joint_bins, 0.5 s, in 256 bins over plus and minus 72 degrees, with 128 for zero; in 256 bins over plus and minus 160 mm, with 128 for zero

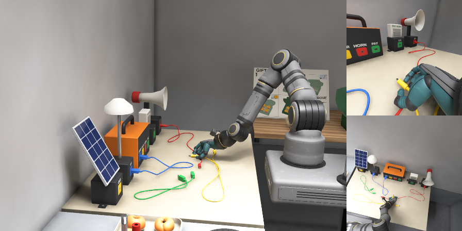R joints 82 51 41 132 -3 -40 18, 444 -207 1, 61 28 -74, 42 -91 0, 10, tips 14 23 91, 15 56 91, 5 36 62. Torso joints 528. Base. Camera 320 1362 579, 13 -96 -25, -99 -14 1

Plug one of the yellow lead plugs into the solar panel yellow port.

119 124 130 134 159 110 127 32 128 128 128 128 128 128 128 128 128 128 128 128 128
